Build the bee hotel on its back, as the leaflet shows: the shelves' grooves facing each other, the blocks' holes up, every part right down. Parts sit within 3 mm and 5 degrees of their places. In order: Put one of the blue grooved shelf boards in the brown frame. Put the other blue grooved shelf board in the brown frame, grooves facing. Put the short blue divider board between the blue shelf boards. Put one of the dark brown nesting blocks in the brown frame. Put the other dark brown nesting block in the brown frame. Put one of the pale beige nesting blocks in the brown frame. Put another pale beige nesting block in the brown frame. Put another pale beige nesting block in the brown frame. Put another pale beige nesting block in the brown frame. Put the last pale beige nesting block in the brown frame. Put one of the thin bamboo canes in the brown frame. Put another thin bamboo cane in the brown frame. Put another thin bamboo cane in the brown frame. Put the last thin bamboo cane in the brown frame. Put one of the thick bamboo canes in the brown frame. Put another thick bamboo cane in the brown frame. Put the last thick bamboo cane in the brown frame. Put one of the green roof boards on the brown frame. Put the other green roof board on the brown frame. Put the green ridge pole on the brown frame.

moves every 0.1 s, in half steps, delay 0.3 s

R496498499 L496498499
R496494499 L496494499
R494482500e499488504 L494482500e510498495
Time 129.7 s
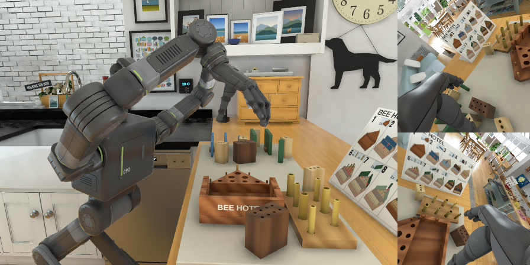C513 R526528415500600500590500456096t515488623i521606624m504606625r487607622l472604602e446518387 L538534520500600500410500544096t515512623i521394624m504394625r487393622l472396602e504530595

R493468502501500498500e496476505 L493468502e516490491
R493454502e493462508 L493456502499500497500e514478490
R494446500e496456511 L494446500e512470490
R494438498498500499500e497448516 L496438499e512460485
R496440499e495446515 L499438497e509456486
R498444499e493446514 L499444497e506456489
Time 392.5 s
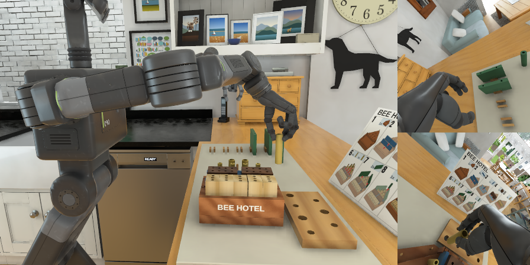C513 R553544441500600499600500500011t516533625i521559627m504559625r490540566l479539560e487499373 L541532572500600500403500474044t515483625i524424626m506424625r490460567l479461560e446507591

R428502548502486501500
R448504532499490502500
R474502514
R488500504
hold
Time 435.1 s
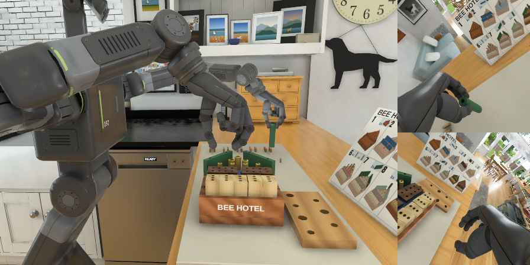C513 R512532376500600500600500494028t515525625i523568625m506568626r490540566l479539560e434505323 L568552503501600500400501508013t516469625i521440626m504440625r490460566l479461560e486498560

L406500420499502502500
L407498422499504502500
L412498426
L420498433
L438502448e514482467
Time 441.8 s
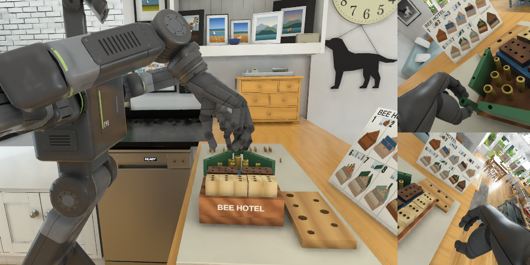C513 R512532376500600500600500494028t515525625i523568625m506568626r490540566l479539560e434505323 L532566472501600493401501511023t516473625i520435626m504436625r490460566l479461560e490500554

L499440508t500501500
L500418517i501500500
L504406537e467456528
L505408557502500501500
L508420579504500499500
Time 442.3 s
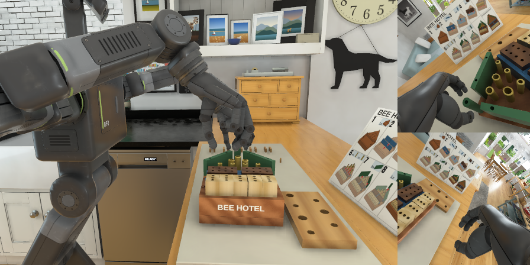C513 R512532376500600500600500494028t515525625i523568625m506568626r490540566l479539560e434505323 L533559473501600493401501512042t515482625i523425625m506425625r490460566l479461560e488495556

L511434593504500499500
L516454605506500500500
L516472610
L515488607506500502500e444518556
L513494600e450516544
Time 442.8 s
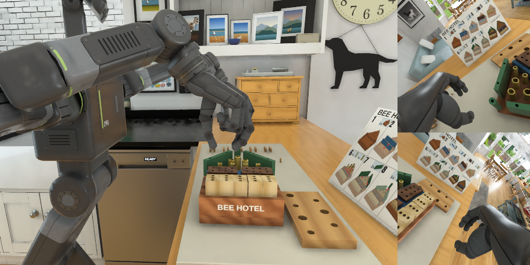C513 R512532376500600500600500494028t515525625i523568625m506568626r490540566l479539560e434505323 L535540489501600495401502511042t515482625i524425625m506425625r490460566l479461560e476491569

L512498581504500499500
L507498558504500499500
L504500531
hold
hold
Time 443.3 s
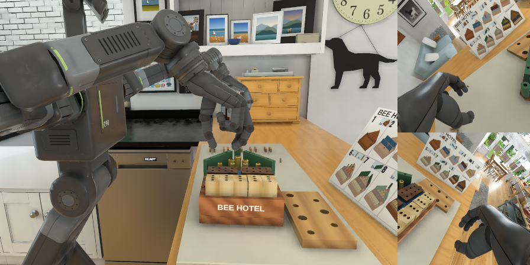C513 R512532376500600500600500494028t515525625i523568625m506568626r490540566l479539560e434505323 L538537512501600499401501512042t515482625i524425625m506425625r490460566l479461560e465495579

L498498499
hold
hold
hold
hold
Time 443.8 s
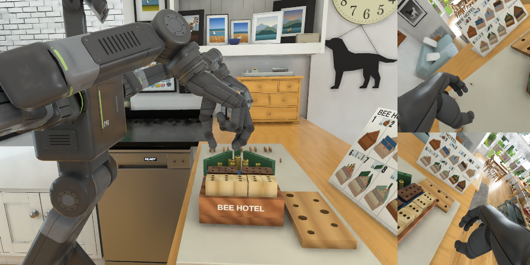C513 R512532376500600500600500494028t515525625i523568625m506568626r490540566l479539560e434505323 L539537515500600500401500512042t515482625i524425625m506425625r490460566l479461560e464496579

hold
L499498497
hold
hold
hold
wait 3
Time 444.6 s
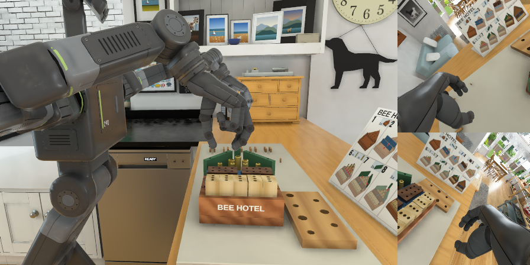C513 R512532376500600500600500494028t515525625i523568625m506568626r490540566l479539560e434505323 L539537514500600500401500512042t515482625i524425625m506425625r490460566l479461560e465495579

hold
hold
hold
hold
hold
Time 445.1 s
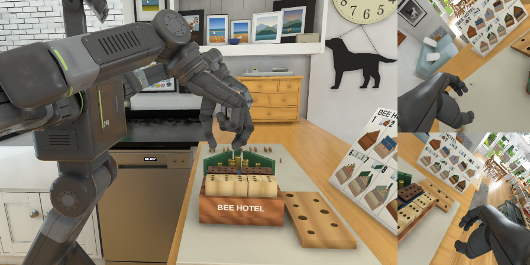C513 R512532376500600500600500494028t515525625i523568625m506568626r490540566l479539560e434505323 L539537514500600500401500512042t515482625i524425625m506425625r490460566l479461560e465496579

done
